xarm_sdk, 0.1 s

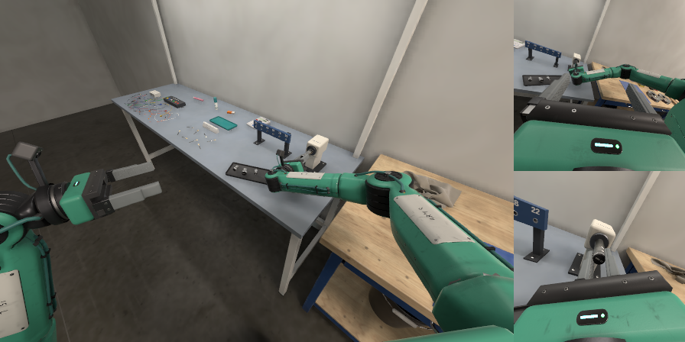R 806 -295 124, 66 -75 0, -63 -56 53, 21. L 444 174 384, 44 -89 -7, -86 -45 26, 110. Camera 141 -9 646, 75 -8 -66, -11 -99 0
right.set_servo_cartesian([806.2, -294.8, 124.0, 90.0, -57.8, 41.6])
right.set_gripper_position(159)
left.set_servo_cartesian([444.0, 173.9, 383.9, 105.5, -74.4, 11.5])
left.set_gripper_position(850)

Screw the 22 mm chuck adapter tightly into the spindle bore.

right.set_servo_cartesian([805.6, -294.1, 125.3, 88.7, -84.9, 42.3])
right.set_gripper_position(83)
left.set_servo_cartesian([443.4, 174.0, 384.1, 105.4, -74.5, 11.5])
